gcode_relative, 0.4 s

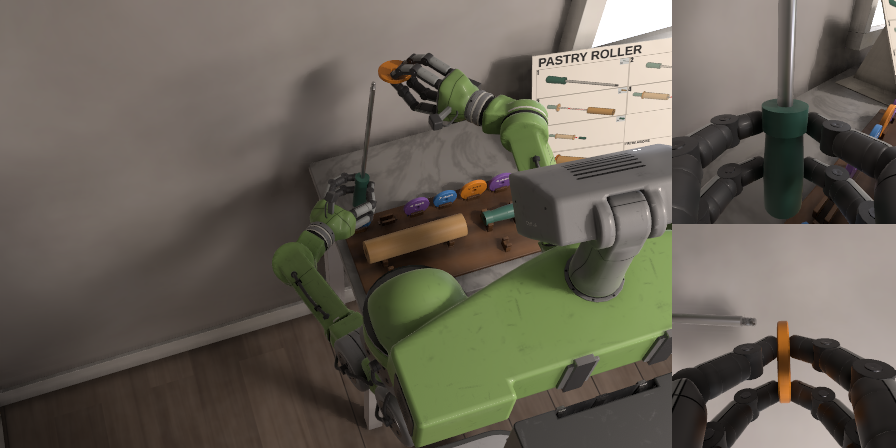R 645 10 430, 80 59 -14, 21 -5 98, 1, tips 18 -9 145, 18 9 146, -18 9 146, -18 -8 146. L 616 102 130, 64 -74 -23, -75 -66 3, 22, tips 18 19 145, 18 -19 146, -18 -19 146, -18 19 146. Base. Camera -333 400 1710, 48 -12 -87, -30 -95 -3

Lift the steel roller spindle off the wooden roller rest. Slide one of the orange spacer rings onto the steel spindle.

T1 G91 G1 X3.7 Y33.1 Z-1.9 A-0.1 B-1.7 C-0.2 S0.0
T2 G91 G1 X-0.7 Y-11.6 Z2.4 A-4.3 B-0.3 C1.1 S7.4
